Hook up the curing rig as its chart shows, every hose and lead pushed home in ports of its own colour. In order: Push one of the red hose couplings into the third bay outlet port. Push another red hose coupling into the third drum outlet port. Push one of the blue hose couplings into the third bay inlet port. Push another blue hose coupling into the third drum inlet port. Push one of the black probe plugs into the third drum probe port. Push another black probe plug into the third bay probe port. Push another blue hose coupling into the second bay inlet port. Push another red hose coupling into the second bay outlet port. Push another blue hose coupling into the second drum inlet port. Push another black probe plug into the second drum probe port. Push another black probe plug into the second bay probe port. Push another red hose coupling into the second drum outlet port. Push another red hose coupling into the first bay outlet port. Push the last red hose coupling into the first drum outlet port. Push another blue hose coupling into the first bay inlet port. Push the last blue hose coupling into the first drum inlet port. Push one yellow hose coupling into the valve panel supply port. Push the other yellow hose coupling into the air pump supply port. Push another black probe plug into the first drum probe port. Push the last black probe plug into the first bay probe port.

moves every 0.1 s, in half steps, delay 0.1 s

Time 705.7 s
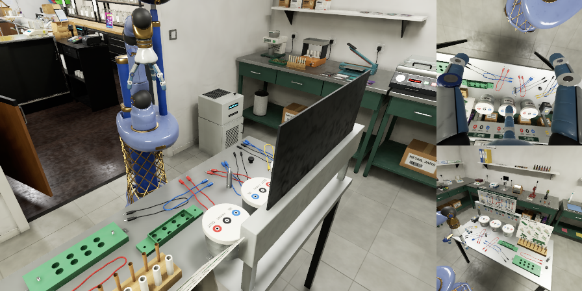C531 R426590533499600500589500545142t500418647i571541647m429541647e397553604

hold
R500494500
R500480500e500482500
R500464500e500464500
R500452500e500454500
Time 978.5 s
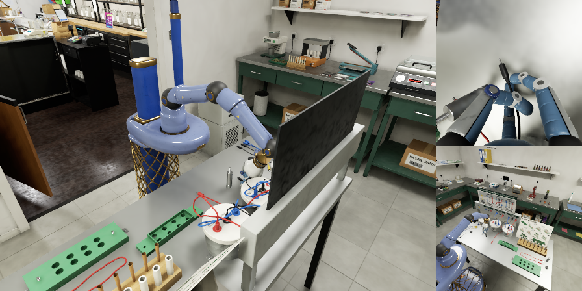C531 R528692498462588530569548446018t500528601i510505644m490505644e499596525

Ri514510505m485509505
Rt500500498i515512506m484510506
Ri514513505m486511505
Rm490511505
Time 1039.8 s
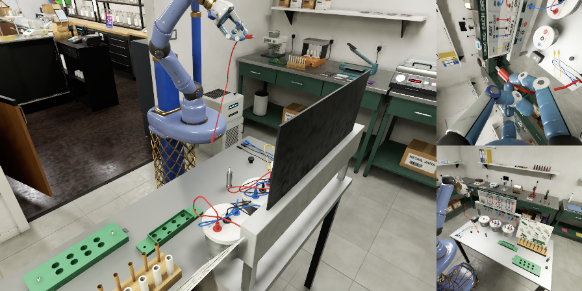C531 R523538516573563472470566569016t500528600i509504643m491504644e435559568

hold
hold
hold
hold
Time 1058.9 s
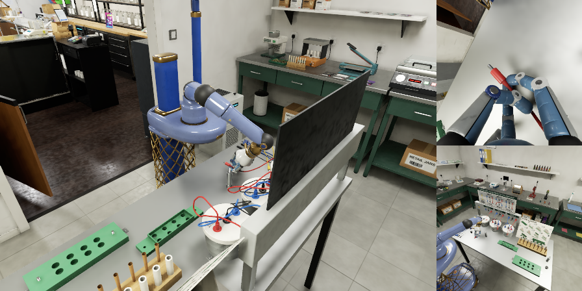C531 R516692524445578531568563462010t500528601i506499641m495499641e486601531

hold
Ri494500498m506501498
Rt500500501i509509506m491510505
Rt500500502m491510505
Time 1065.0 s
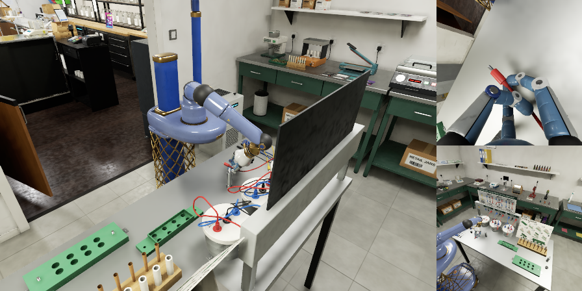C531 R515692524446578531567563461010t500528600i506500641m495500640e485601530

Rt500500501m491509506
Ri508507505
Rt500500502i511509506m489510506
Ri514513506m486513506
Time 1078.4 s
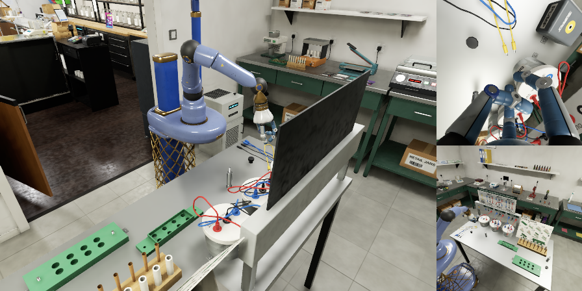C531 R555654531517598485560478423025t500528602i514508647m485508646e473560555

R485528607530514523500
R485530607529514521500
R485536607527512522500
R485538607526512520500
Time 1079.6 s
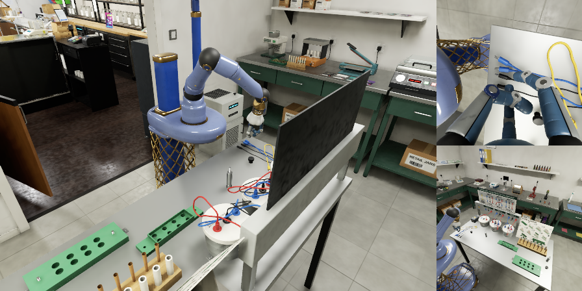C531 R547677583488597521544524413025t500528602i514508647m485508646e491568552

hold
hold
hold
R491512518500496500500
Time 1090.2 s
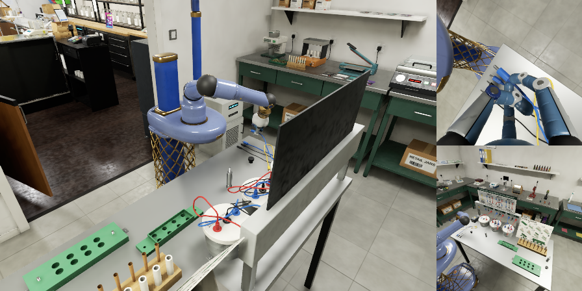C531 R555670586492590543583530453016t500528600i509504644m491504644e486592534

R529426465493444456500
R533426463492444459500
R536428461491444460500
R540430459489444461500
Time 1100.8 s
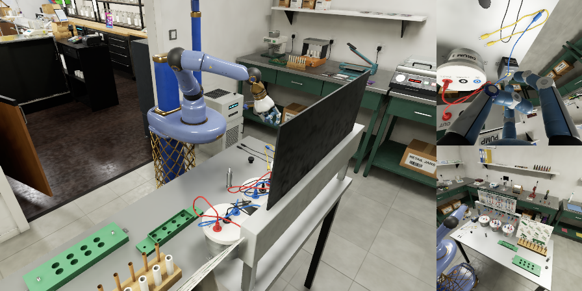C531 R562639541539592507580463546026t500528602i515509646m485509647e459566549

R487518554545560535500
R492522554540560538500
R494528550537560542500
R501534546535560542500
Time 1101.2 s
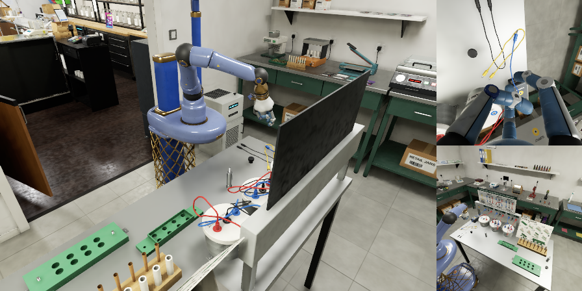C531 R559644552520595522598480497026t500528602i515509646m485509647e469563552

R507538544530560545500
R515544542527560547500
R523550535523560549500
R532556526518558552500e589550481
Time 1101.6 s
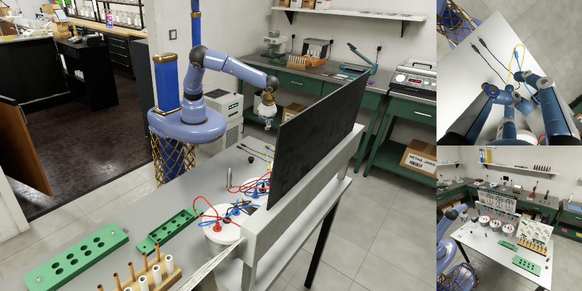C531 R562653561502593536588516454026t500528602i515509646m485509647e485567550

R539558518513556552500e586576467
R543564509510554551500e585600460
R547570503508550550500e584614466
R546570499504540543500e578608482
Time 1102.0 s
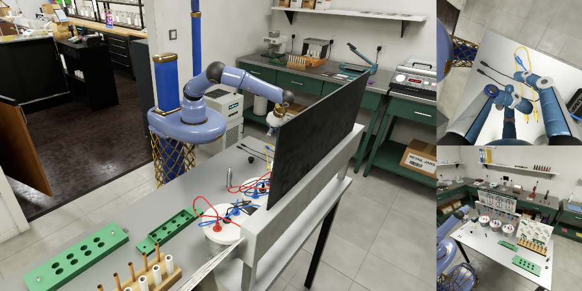C531 R570666563484587547552548429026t500528602i515509646m485509647e503587543

R541566497500530531500
R526550498499516516500
R511530499
R504516498
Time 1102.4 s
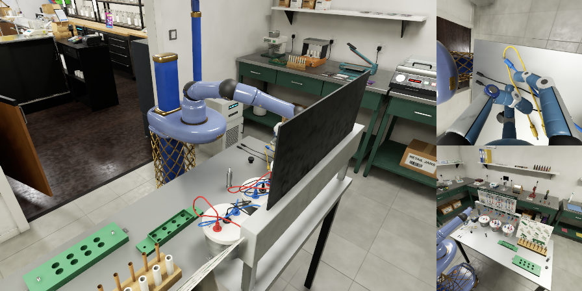C531 R576676563477583550534555424026t500528602i515509646m485509647e513600543

R502508499
hold
R500500500
hold
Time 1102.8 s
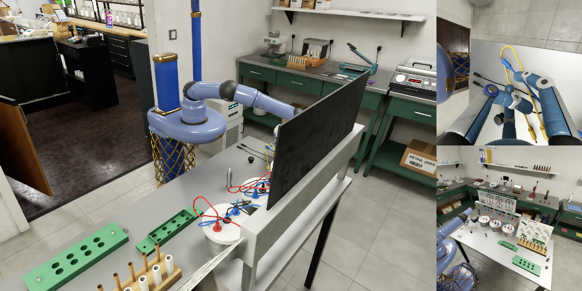C531 R576677563478584550535555424026t500528602i515509646m485509647e513600543

hold
hold
R494512514
R488528529
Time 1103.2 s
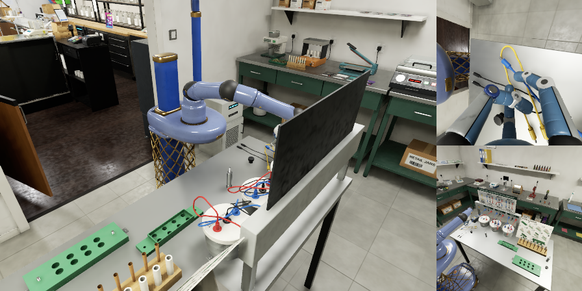C531 R575678564478584550535555424026t500528602i515509646m485509647e513600543

R484536535498502501500
R485534532
R490528521
R496524509
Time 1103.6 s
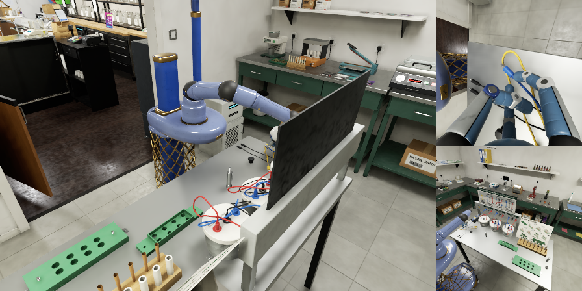C531 R573685570478584549534554423026t500528602i515509646m485509647e512600542

R499518503
R500514500
hold
R499502498
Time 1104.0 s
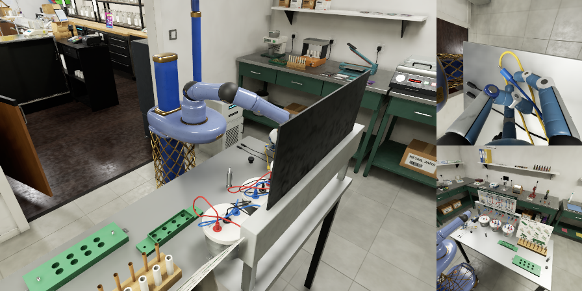C531 R573688570478584550534554423026t500528602i515509646m485509647e513602542

hold
hold
R500504500
R500510500
hold
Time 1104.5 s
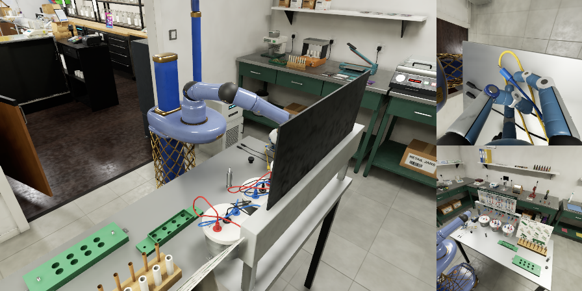C531 R573689570478584550534554423026t500528602i515509646m485509647e513602542

hold
hold
hold
hold
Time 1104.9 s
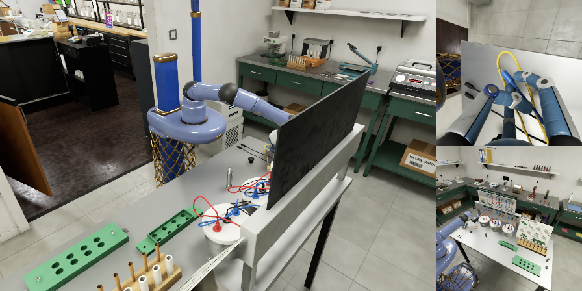C531 R573690570478584550534554423026t500528602i515509646m485509647e513603542

R499486503
R497474504
R497478504
R498490501
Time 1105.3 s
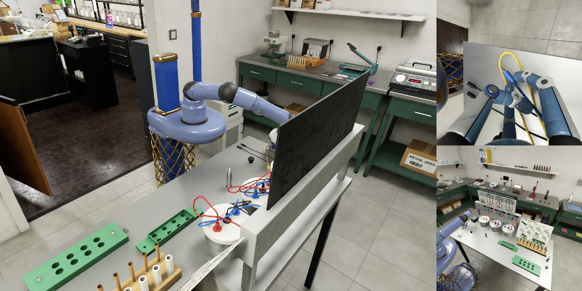C531 R572687571478584549534554423026t500528602i515509646m485509647e512601542

R502498495
R503502489
R504510491
R504518495
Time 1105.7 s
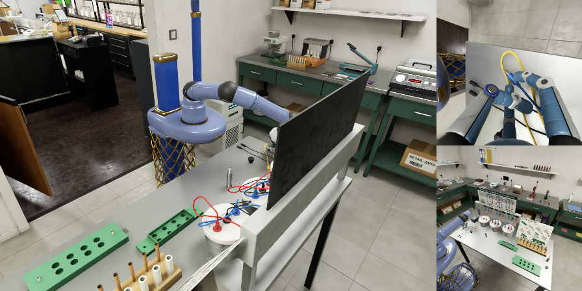C531 R573686569478584550534554423026t500528602i515509646m485509647e512602542

R501518497
R499514498m501499500
hold
hold
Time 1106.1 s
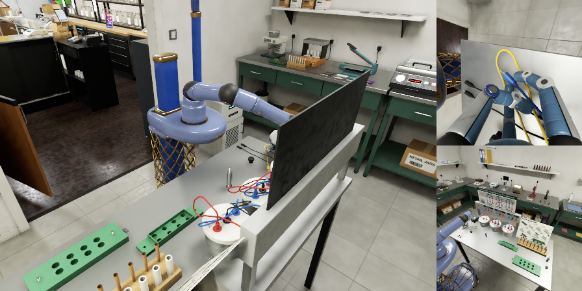C531 R573689569478584550534554423026t500528602i515509646m485508647e513603542

Rm501502500
Rm501504500
Ri493496500m500503500
Ri485491491m503500501
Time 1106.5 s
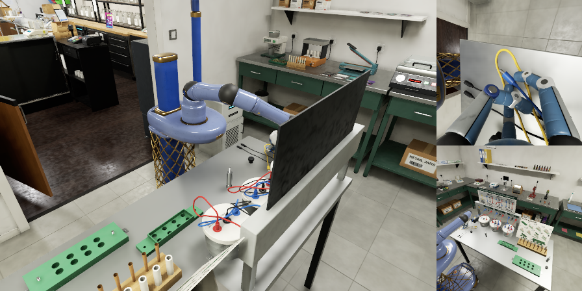C531 R573690569478584549534554423025t500528602i515509646m486508646e513604542

Ri485491491m515492492
Ri486492490
Ri485494489
R500500500i485495488
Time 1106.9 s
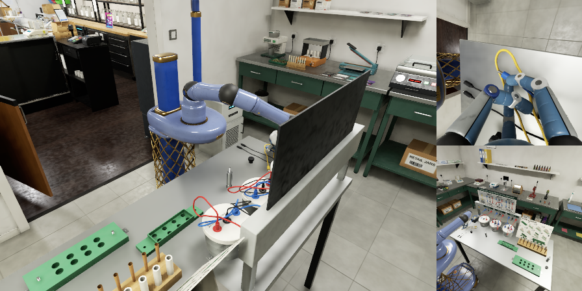C531 R573690569478584549534554423010t500528602i503499639m492503643e513604542

Rt500500498i488497491
Ri494501497
Ri501503502
hold
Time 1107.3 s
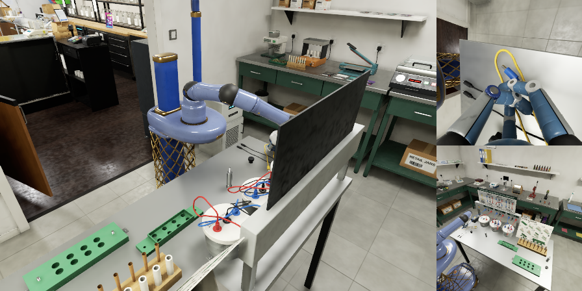C531 R573690569478584550534554423013t500528601i491493629m497503641e513604542

hold
Rt500500501
Ri507506509m488506506
Rt500500502i512509511
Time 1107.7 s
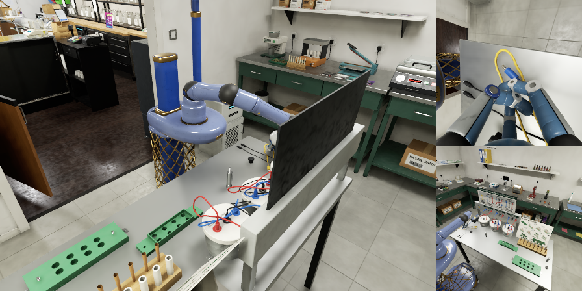C531 R573690569478584550534554423013t500528601i492493629m497503641e513604542

Ri513509511m489504505
Ri514509510
Rt500500498i514509508
Rt500500497i515510508
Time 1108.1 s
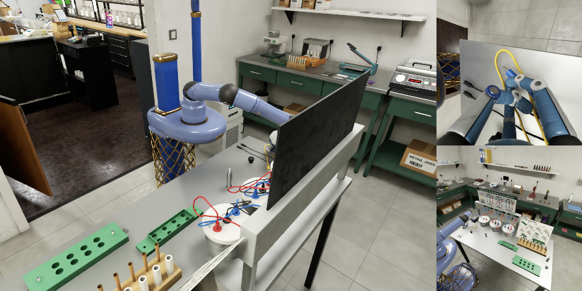C531 R573690569478584550534554423016t500528603i503501641m486508647e513604542

Ri515511508
Ri514512507
Rt500500501i513515507
Ri511518506
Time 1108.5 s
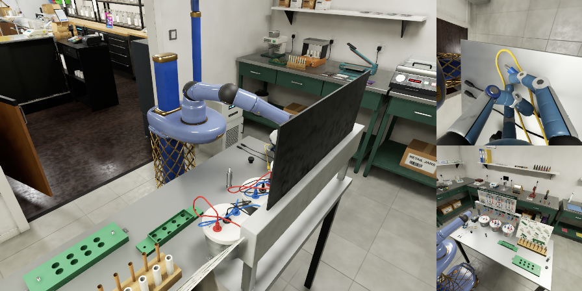C531 R573689569478584550534554423021t500528600i511502644m485508647e513603542

Rt500500502i510521506
Ri509521506
Ri509521506
R499506498t500500501i509521506
R499498498t500500498i509521505
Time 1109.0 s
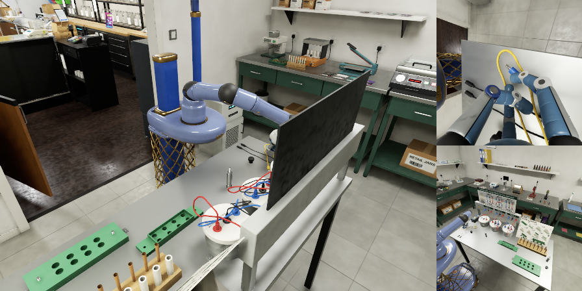C531 R573689569478584550534554423022t500528602i511504644m485508647e513603542

R503488496i509522505
R512480489504498503500i510520505
R524476481506496503500i513514505
R534472474508496503500t500500501i508497502e530536509
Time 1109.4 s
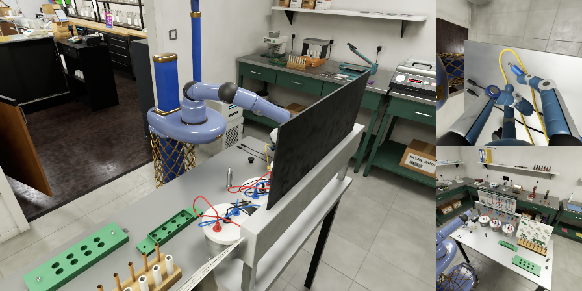C531 R574685567477583551534556424034t500528600i518524649m485508647e514604543

R535470471506496503500i499486499e522556504
R526480476t500500502i494486497e517562498
R513490486i492490497e507544496
R504496495e505524497
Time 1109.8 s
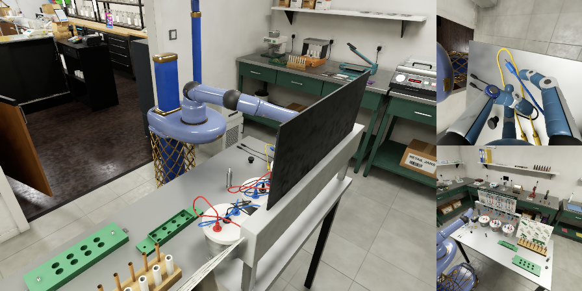C531 R581680562475581553535559427029t500528602i519512648m485508647e518614543

Ri497498499
R502500499
hold
hold
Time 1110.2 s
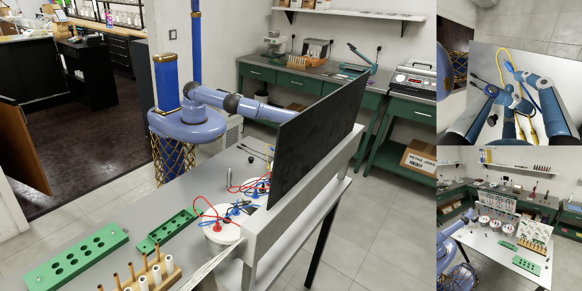C531 R581680562474581553535559427026t500528602i515509647m485508647e518615543

hold
hold
R491506518500506500500e484488490
R482514539500514500500e470474482
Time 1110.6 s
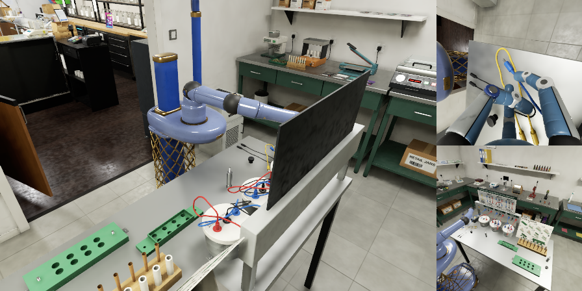C531 R581680562475581553535559427026t500528602i515509647m485508647e517615542

R475518547500518500500e461472477
R476518546500518500500
R478516545502518499500
R478516545502518499500
